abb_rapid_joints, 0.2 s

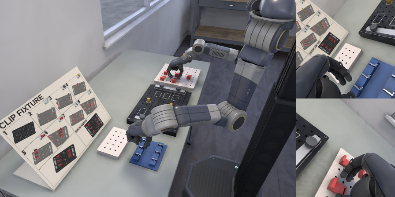R joints 9 -6 -12 104 -3 -61 4, 439 -178 34, 0 0 -100, 100 -1 0, 31, tips 15 23 125, 24 70 125, 6 69 125, -10 40 66, -21 39 60. L joints 60 21 -12 86 39 -93 -67, 410 435 81, 0 0 -100, -90 43 0, 20, tips 15 -29 124, 24 -64 125, 6 -64 125, -10 -40 66, -22 -39 59. Torso joints 724. Base. Camera 196 962 709, 28 -76 -59, -94 -35 1
T_ROB_R: MoveAbsJ [8.7,-6.1,-11.7,104.2,-3.4,-61.0,3.9], vmax, fine, tool0;
T_ROB_R: g_MoveTo 31.1;
T_ROB_R: Set_thumb [15.0,23.4,124.6];
T_ROB_R: Set_index [23.5,69.5,124.9];
T_ROB_R: Set_middle [6.1,69.3,124.9];
T_ROB_R: Set_ring [-9.7,39.9,66.3];
T_ROB_R: Set_little [-21.0,38.8,59.6];
T_ROB_L: MoveAbsJ [59.6,20.6,-11.5,85.9,39.1,-92.8,-66.9], vmax, fine, tool0;
T_ROB_L: g_MoveTo 19.6;
T_ROB_L: Set_thumb [14.7,-29.4,124.3];
T_ROB_L: Set_index [24.0,-64.0,125.3];
T_ROB_L: Set_middle [6.3,-64.1,124.8];
T_ROB_L: Set_ring [-10.1,-40.1,66.1];
T_ROB_L: Set_little [-21.6,-39.5,59.1];
Set_torso [724.2];
Set_base [0.0,0.0,0.0];

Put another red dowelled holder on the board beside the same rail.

T_ROB_R: MoveAbsJ [8.7,-6.6,-11.6,102.1,-3.6,-58.2,4.0], vmax, fine, tool0;
T_ROB_R: g_MoveTo 31.3;
T_ROB_R: Set_thumb [14.2,23.9,124.6];
T_ROB_R: Set_index [23.5,69.7,124.9];
T_ROB_R: Set_middle [6.1,69.4,124.8];
T_ROB_R: Set_ring [-9.8,39.9,65.7];
T_ROB_R: Set_little [-20.8,38.8,59.7];
T_ROB_L: g_MoveTo 19.7;
T_ROB_L: Set_thumb [14.9,-29.8,124.4];
T_ROB_L: Set_index [24.0,-63.9,125.4];
T_ROB_L: Set_middle [6.3,-63.5,124.8];
T_ROB_L: Set_ring [-10.2,-40.1,65.9];
T_ROB_L: Set_little [-21.4,-39.5,59.1];
Set_base [0.0,-0.1,0.0];
